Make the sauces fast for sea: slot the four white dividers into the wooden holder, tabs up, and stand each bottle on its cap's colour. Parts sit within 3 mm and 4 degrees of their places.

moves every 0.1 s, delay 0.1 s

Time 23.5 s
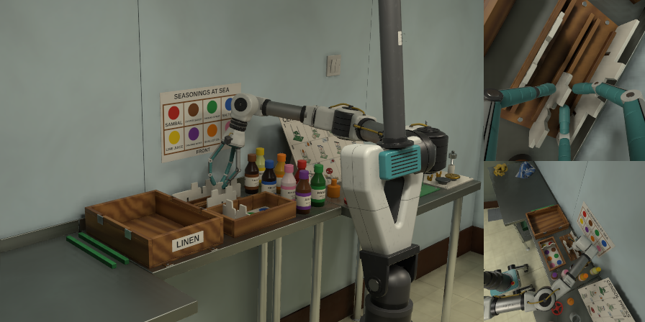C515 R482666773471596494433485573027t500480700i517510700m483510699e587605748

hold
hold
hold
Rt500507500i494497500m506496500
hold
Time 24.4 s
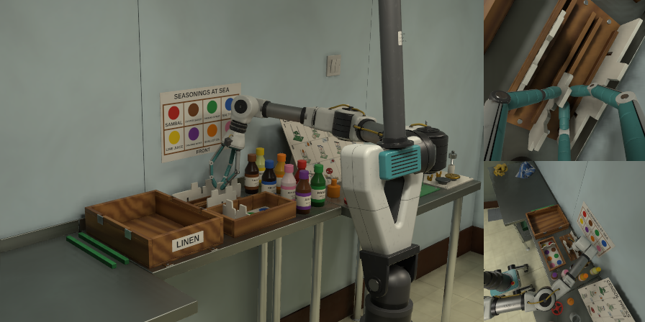C515 R482666773471596494433485573011t500491699i511508700m489507700e587605748

Rt500509498i500498499
Rt500509498i500497499m500498500
Rt500510497i501494498m500497500
Rt500511496i501492498m500495500
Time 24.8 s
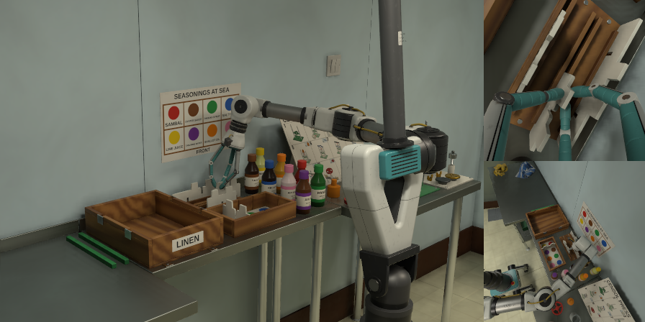C515 R482666772471596494434485573011t500494699i512509700m488509700e587605748

Rt500512496i500490498m501493499
Rt500512495i499490498m501491498
hold
hold
R500493499t500506498i500497500m500499499
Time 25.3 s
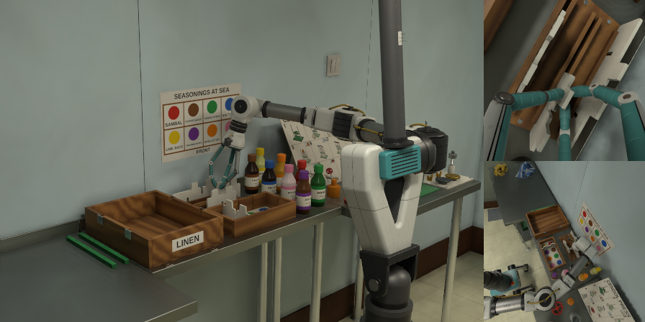C515 R482666772471596494434485573010t500494699i512509699m489508700e587605748

R500486499t500510497i499495500m500498499
R500476498i499493500m500496499
R501468498500501500500t500511496i499490500m501494499
R502464496500503500500t500512495i498489499m501491499
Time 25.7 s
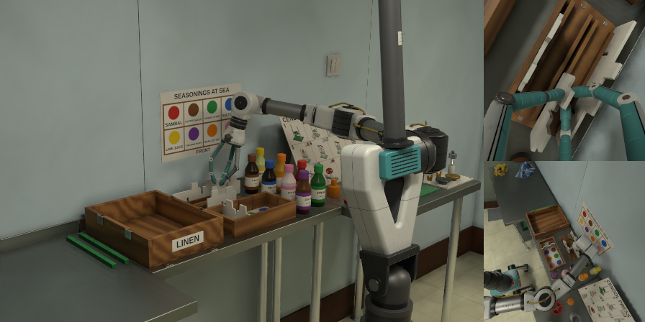C515 R482661772471595494434485573010t500495699i512509700m488509700e587603748

R505464495500506500500i497488498m502489499
R508466491500511500500
R512470488500515500500
R515474485500519500500
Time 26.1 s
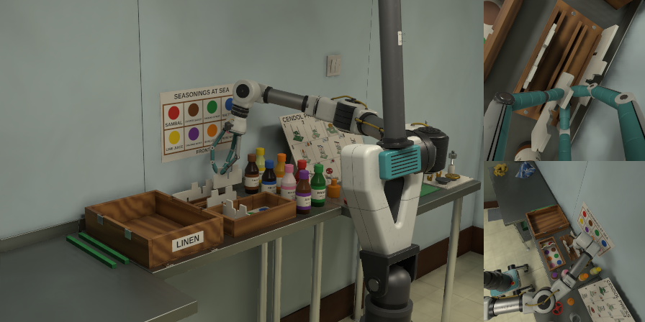C515 R483650771470595496441485579009t500494699i511507701m488507700e590597749

R517479483500522499500
R518483483500524499500
R518486482499525499500
R518489482499525499500
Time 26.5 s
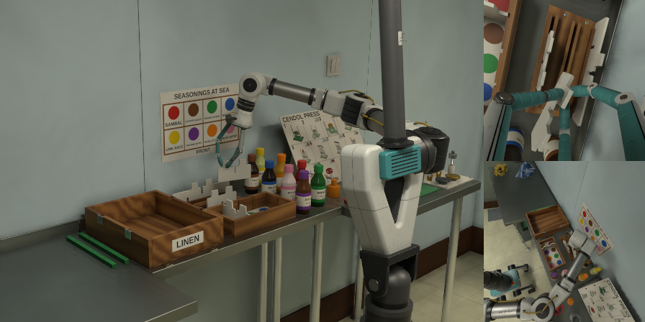C515 R489645766471596504462485591009t500494699i511507701m488507700e596593751

R518491482499525500500
R518494482499525499500
R518495482499526499500e513489502
R518496482499526499500
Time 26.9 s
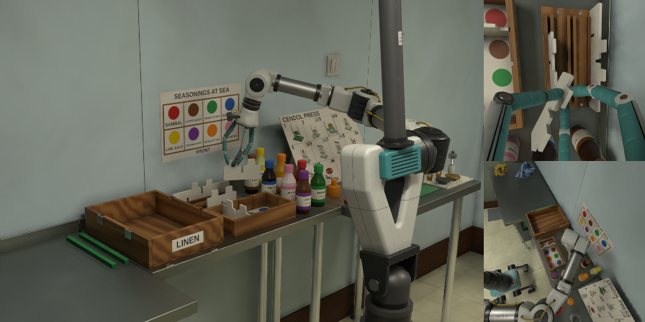C515 R495643762473596510489486598009t500494699i511507701m488507700e601590752

R518496482500526499500
R518497482500525499500
R518498482500525499500
R517499482499525500500
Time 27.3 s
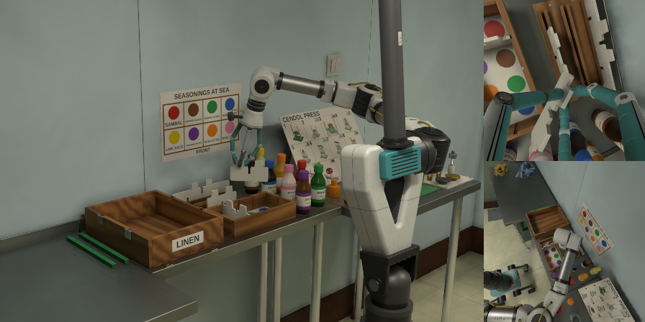C515 R501642756479596518519486597009t500494699i511507701m488507700e604587752

R517499482499525500500
R517499483500525500500
R517500483500526499500
R517501482500526499500
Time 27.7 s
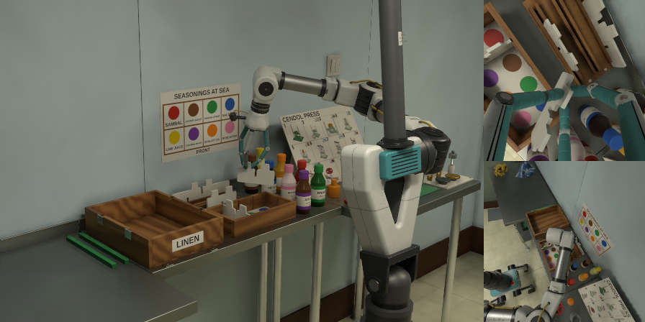C515 R507642751484596523545487588009t500494699i511507701m488507700e605585752

R517502482499525499500
R516503484499523499500
R514505485500521499500
R511507488500518499500
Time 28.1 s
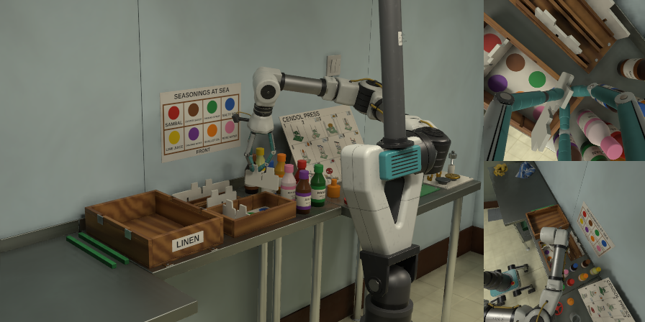C515 R512643747490596525564487576009t500494699i511507701m488507700e604584752

R509510490500514499500
R506511493500510500500
R504512495
R502509497
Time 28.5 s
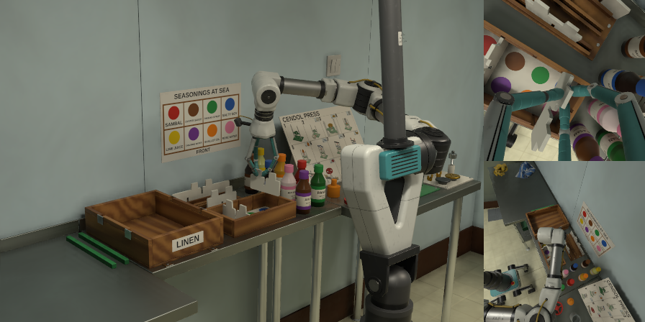C515 R514647745494596526573487567009t500494699i511507701m488507700e603585752

hold
hold
hold
hold
R499500499501501499500
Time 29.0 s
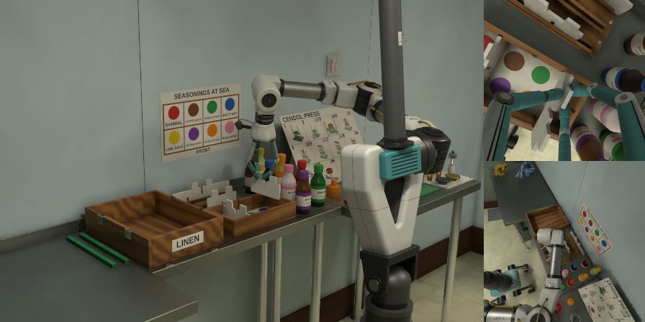C515 R514649745494596526574487566009t500494699i511507701m488507700e603585752

R499502500502502499500
R499506500502503499500
R499509500502502499500
R500511499
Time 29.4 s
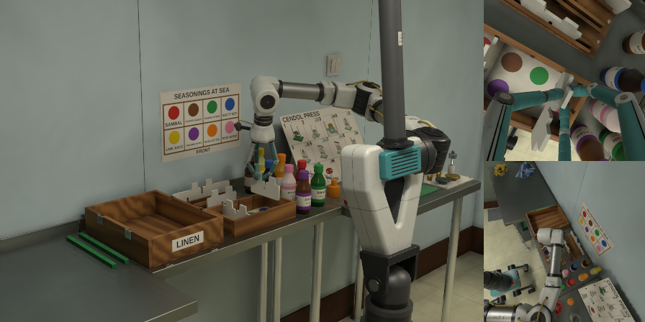C515 R514651745496596528575485564009t500494699i511507701m488507700e602586752

R500511499
R500511498
R500510498
R500512498
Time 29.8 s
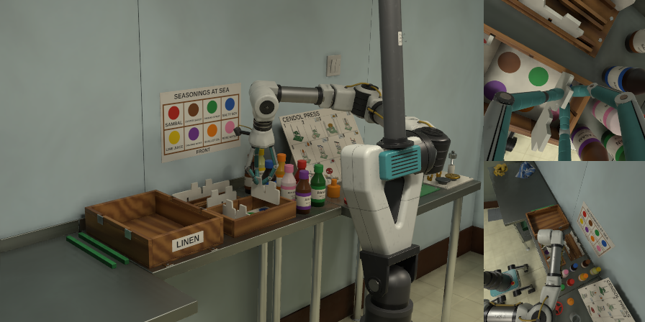C515 R514655745496596528575484564009t500494699i511507701m488507700e602587752

R500513499
R500516499
R500518499
R500519498
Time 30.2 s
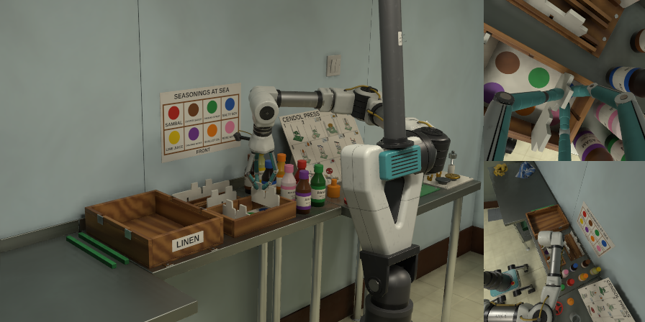C515 R514660745496596528575484564009t500494699i511507701m488507700e602590752

R500518498
R500515498
R500512499
R500508499
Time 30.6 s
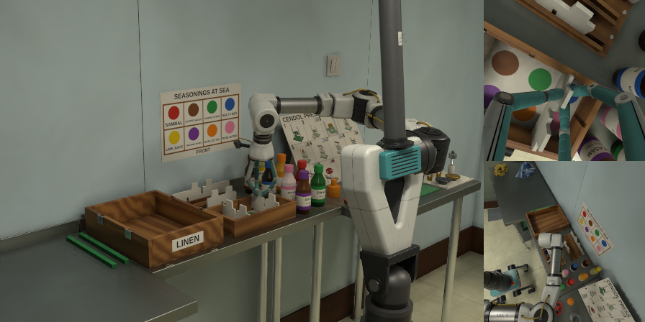C515 R514665745496596528575484564009t500494699i511507701m488507700e601593753

hold
hold
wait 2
Rt500496499i506504500m494504500
Ri505503500m495503500
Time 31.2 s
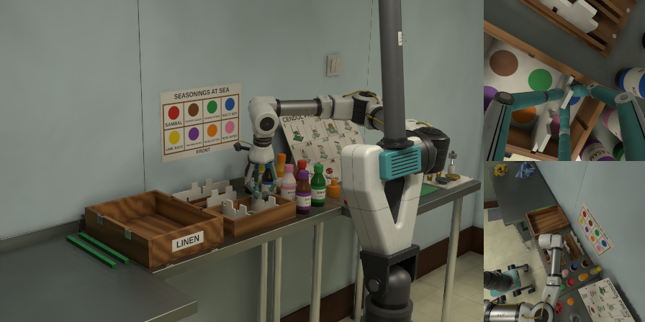C515 R514666745496596528575484564010t500493699i511507701m488507700e601593753

Ri505503499m495503499
Rt500495499i504502500m497502500
Rt500493501i501500500m499500500
Rt500491501i500499500
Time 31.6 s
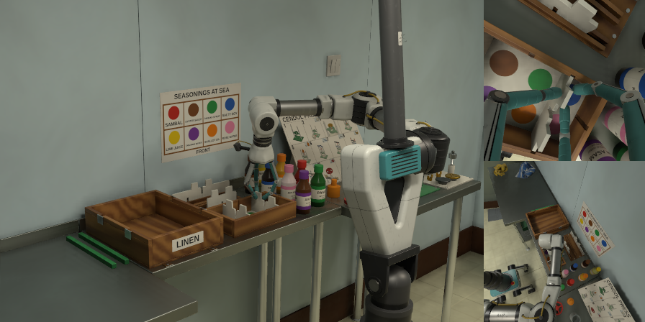C515 R514666745496596528575484564022t500488698i517511700m483511700e601593753

hold
hold
Ri500500499
Rm500500499
hold
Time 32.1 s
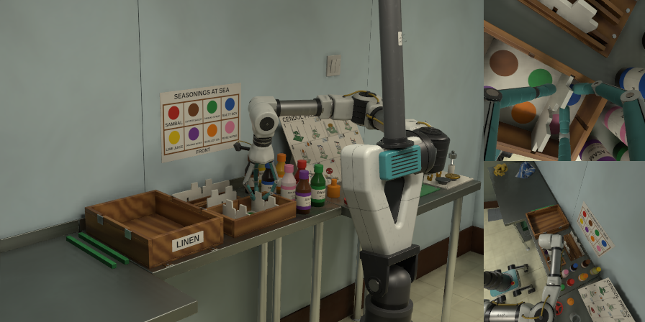C515 R514666745496596528575484564027t500480699i517510699m483510699e601593753

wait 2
R500493498
R500486499
R498480499500499500500
R496477500501497500500
R492479502501493500500
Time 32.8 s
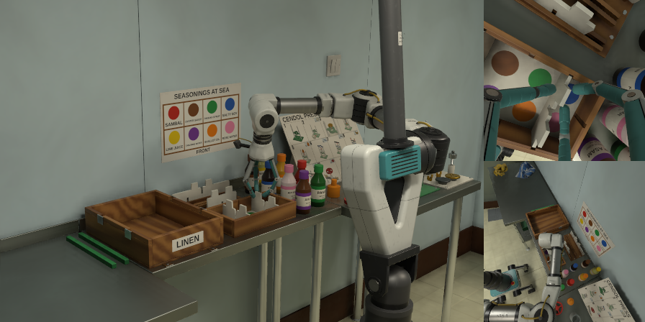C515 R514661746496596528575484565027t500480699i517510699m483510699e601591752

R488482504501489500500
R483486507501485500500
R478489509502481500500
R474491510503478500500
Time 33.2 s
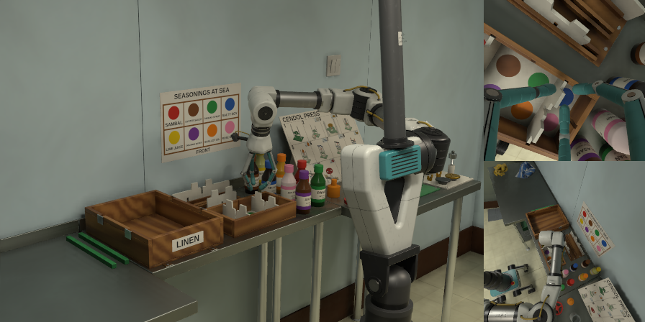C515 R510657747492596528567484573027t500480699i517510699m483510699e600589752

R472492511503476500500
R471493512503474500500e494500498
R471494513503474500500e494501498
R470495514503473501500e493502498
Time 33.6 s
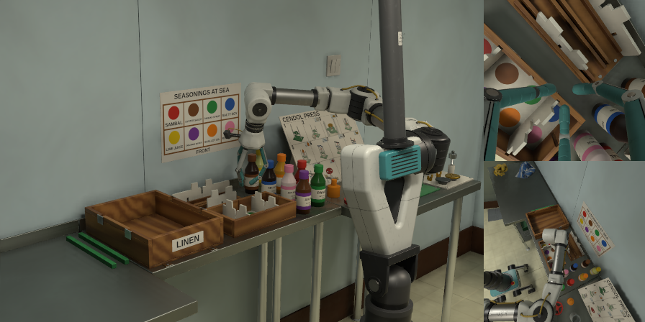C515 R501655752485595528545481587027t500480699i517510699m483510699e598589751

R470496513503473501500
R470497514502473501500
R470497514502474501500
R470497514503474500500
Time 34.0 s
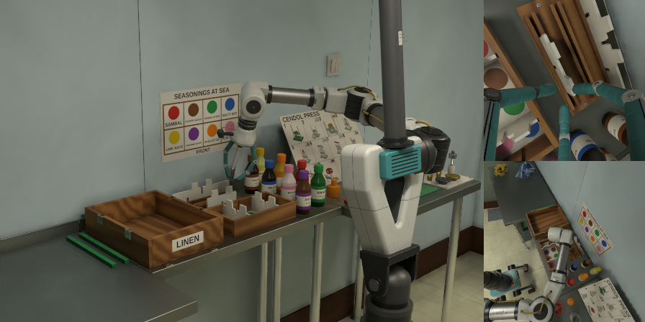C515 R490654757476594524515479597027t500480699i517510699m483510699e595590750

R470498513503473501500
R469498513503473501500
R470498514503473501500
R470498514503473501500
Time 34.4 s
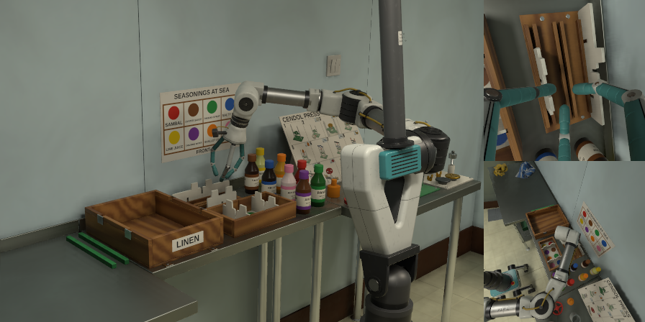C515 R480653762470593519487476596027t500480699i517510699m483510699e591593749

R469499514503473500500
R469499514503474500500
R470500514503474501500
R472501513503476501500
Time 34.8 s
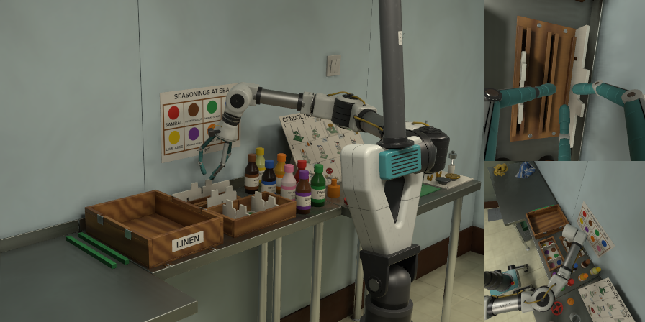C515 R471653766466593513463474589027t500480699i517510699m483510699e583596746

R475502512503477501500
R478502510503481501500
R481503507502484501500
R486504505502488500500
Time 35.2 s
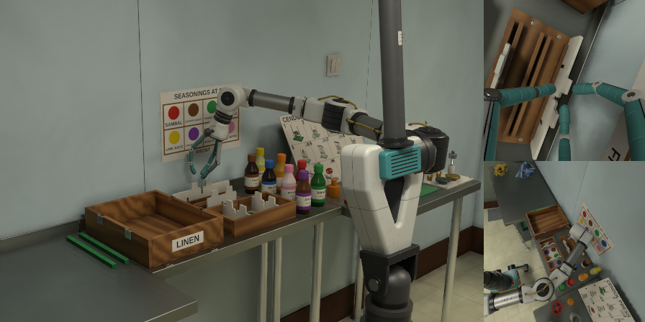C515 R463654770463593506443472577027t500480699i517510699m483510699e575598742

R491505503501492500500
R495504501501495500500
hold
hold
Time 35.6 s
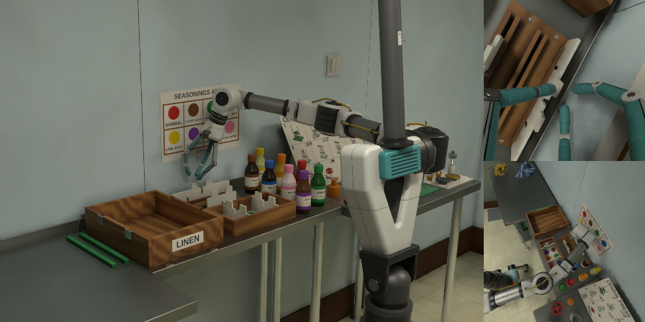C515 R460656771462593503436471571027t500480699i517510699m483510699e572599740

hold
hold
R500502499
R500506499
R500513498
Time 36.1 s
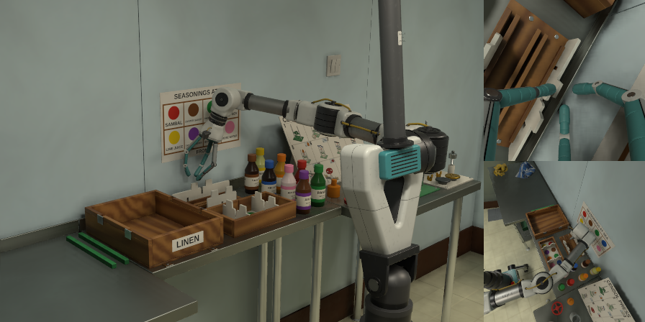C515 R459657771462593504436471571027t500480699i517510699m483510699e571600740

R500517498
R500519498
R500518499
R500515498
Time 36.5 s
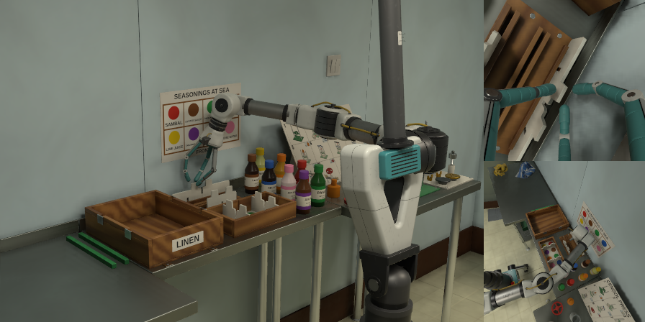C515 R459663771462593504436471571027t500480699i517510699m483510699e572603740

R501512498
hold
hold
R500500499
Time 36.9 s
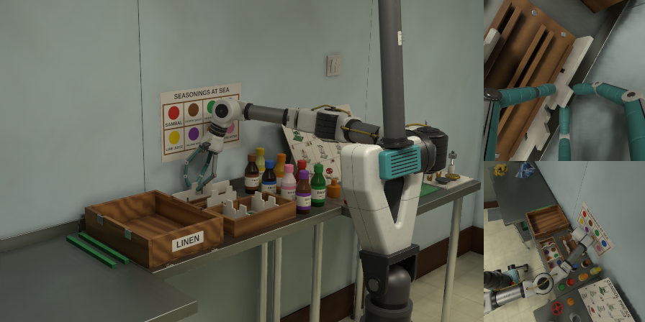C515 R460666771462592504436471571027t500480699i517510699m483510699e572604740

hold
hold
hold
Rt500505501i495497500m505496500
hold
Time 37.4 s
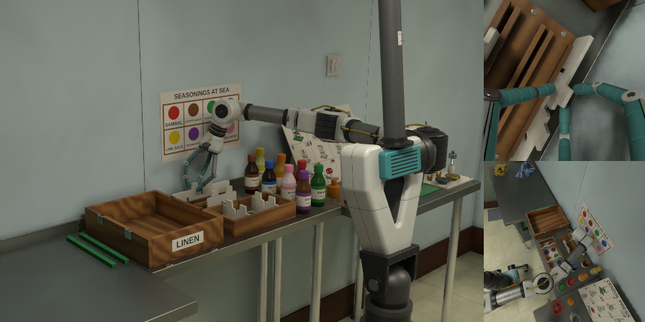C515 R459666771462592504436471571025t500481699i516510699m484510699e572605740

Rt500506500i495497500m505497500
Rt500508499
Rt500508499
Rt500508499
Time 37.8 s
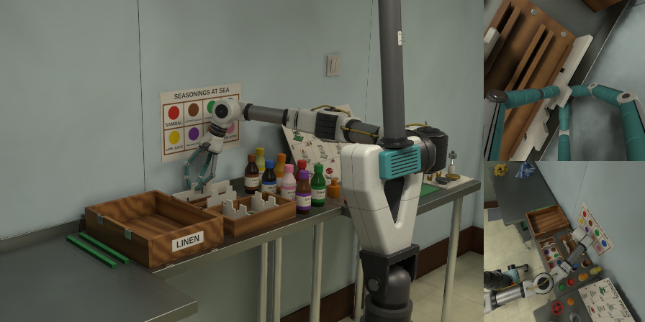C515 R459666771462593504436471571012t500490699i511508699m488507699e572605740

Rt500508498i500498500
Rt500509497i500496500
Rt500510497i500494500m501498501
Rt500511496i500492499m501497501
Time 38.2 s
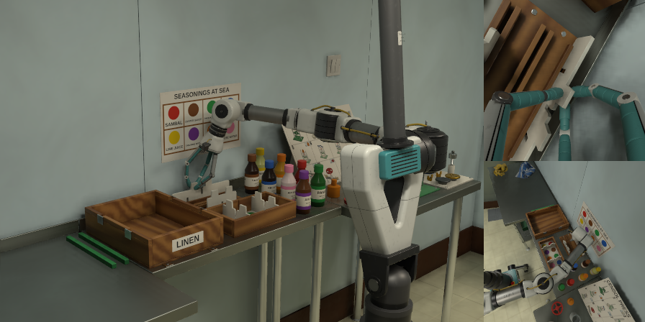C515 R459666771462593504436471571011t500493699i512509700m488508700e572605740

Rt500511496i499490498m501496500
Rt500512495i498489497m501495499
hold
hold
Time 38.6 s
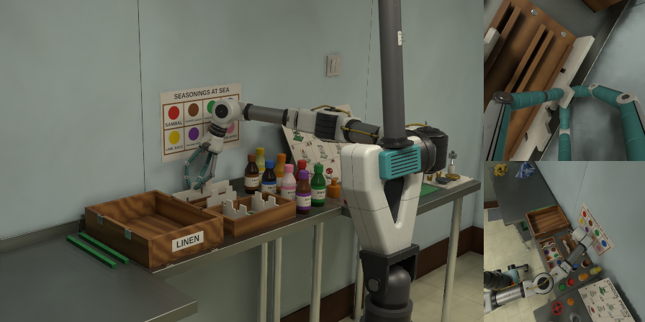C515 R459666771462593504436471571010t500493699i511508700m489507700e572605740

R500493498
R500486498
R501474498
R502465496
R506458492
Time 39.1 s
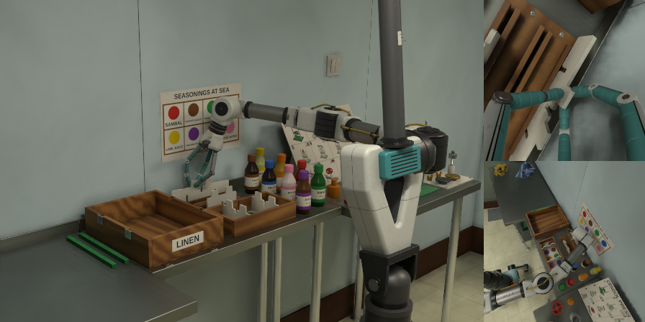C515 R459662771462592504436471571010t500493699i511508699m488507700e572602740

R513454485t500507499i500498500m500499499
R523456475500500498500t500508498m499497498
R532459465499500497500m498496498
R541467455499500496500t500511496i499496500m498493498
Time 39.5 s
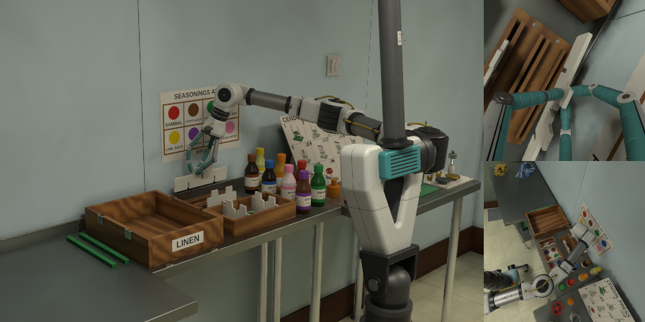C515 R464648766463593504436471571011t500494699i511509700m488509700e578595743

R546474449498501496500t500512495i499493499m499491498
R549481446498500496500i499490499m500490499
R551486445498500495500
R551490444498500495500
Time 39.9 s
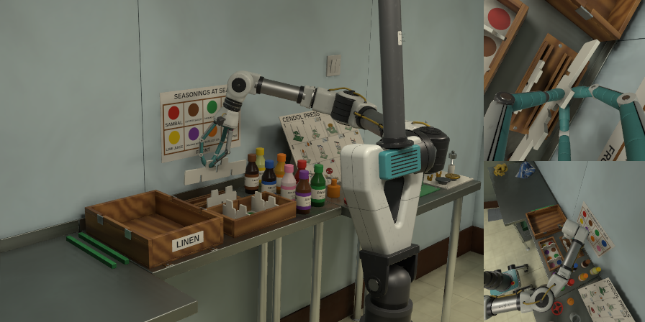C515 R477641751466594503435474572010t500494699i511509700m487507699e591591749

R551493444498500495500
R548496447498500495500
R544500451498500496500e524496507
R537505459498500496500
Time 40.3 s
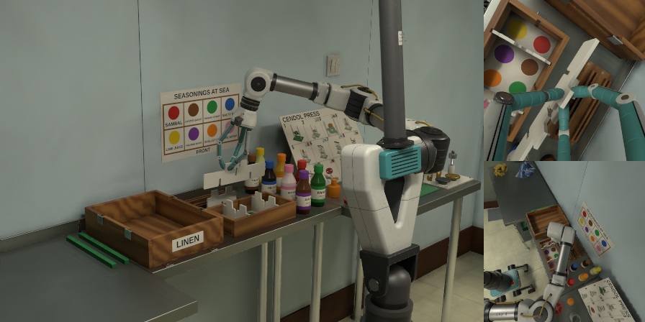C515 R493639734470595501434478572010t500494699i511509700m487507699e600589752

R529509468
R519512478
R511513487499500498500
R505510493
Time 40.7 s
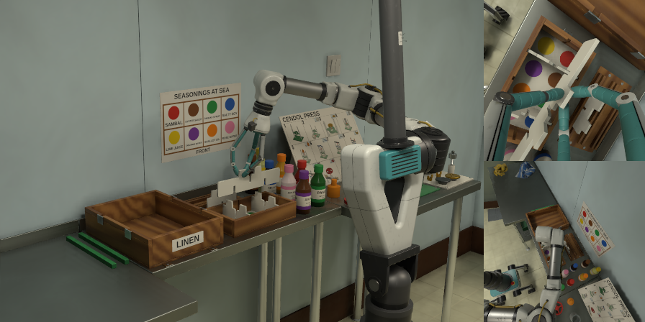C515 R502642724472596500434481573010t500494699i511509700m487507699e604589753

hold
R500502498
hold
hold
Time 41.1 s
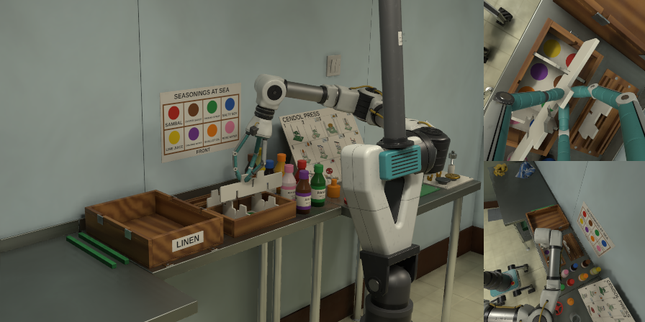C515 R503644723473596499434482573010t500494699i511509700m487507699e604590753

hold
hold
R499499499499499500500
R499499500498497499500
R498502501498496499500
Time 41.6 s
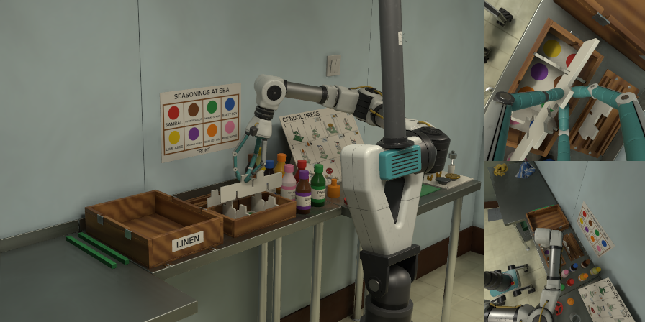C515 R503644723474596498433483572010t500494699i511509700m487507699e604591753

R498506501497495499500
R498512500
R499517500
R500518500
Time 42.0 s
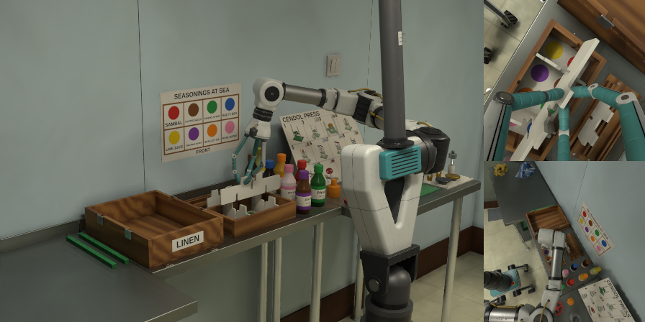C515 R502648723475597495430485570010t500494699i511509700m487507699e604593753

R500516499
hold
R500504498
hold
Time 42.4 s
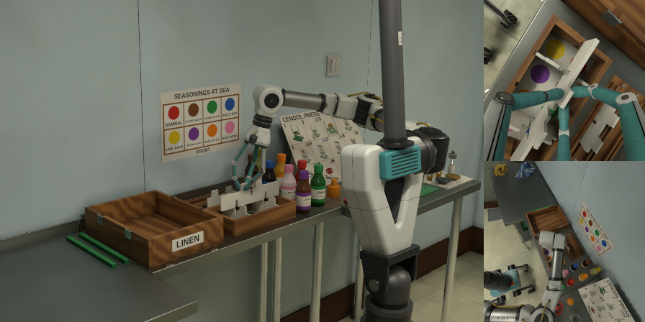C515 R502652724474597494430485570010t500494699i511509700m487507699e604596754

hold
hold
R500501499500500499500
R501503499
R501506499
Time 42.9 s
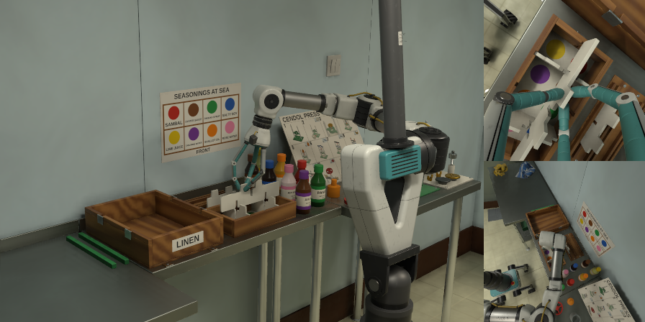C515 R502652724475597494430486570010t500494699i511509700m487507699e604596754

R500507498
R500508498
R500507498
R500505499
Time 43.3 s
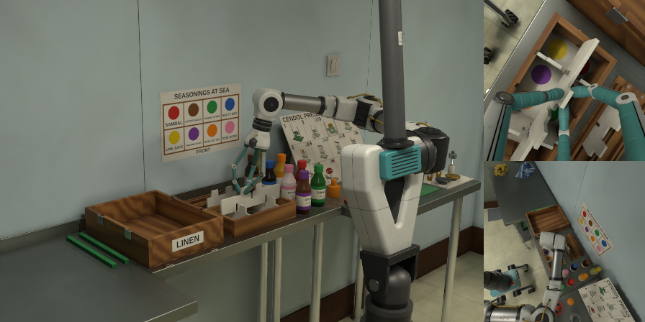C515 R502656723475597494430486570010t500494699i511509700m487507699e604597754

R500502499
hold
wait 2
R500503498
R500507498
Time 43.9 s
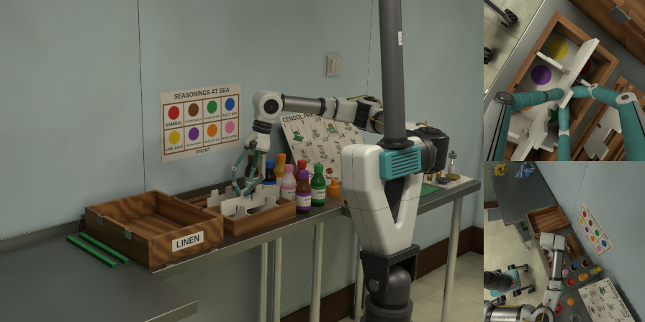C515 R502656724475597494430486570010t500494699i511509700m487507699e604598754

R500512498
R500515499
R500517499
R500518499
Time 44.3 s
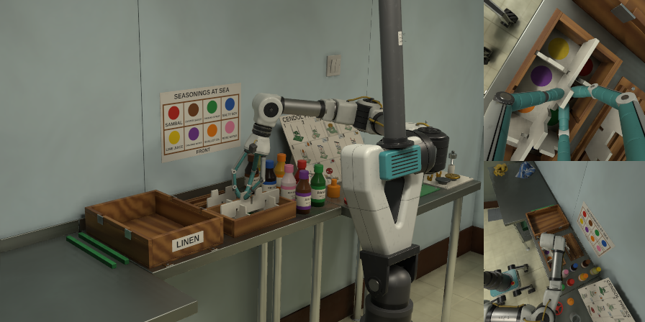C515 R502661723475597494430486570010t500494699i511508700m487507699e604600754

R500515499
R500512498
R500507499
hold
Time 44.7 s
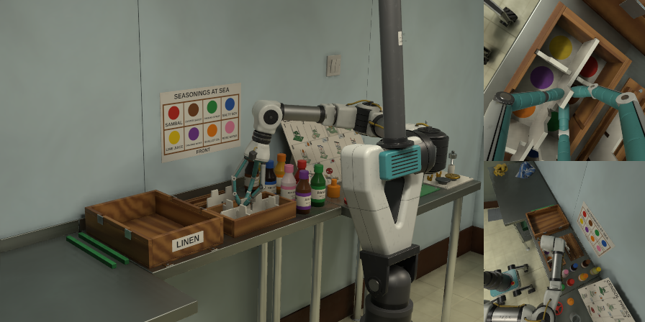C515 R502665723475597494430486570010t500494699i511508700m487507699e605603754

R500500499
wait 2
Rt500496499i506504500m494504500
Ri505503500m495503500
Ri505503499m495503499
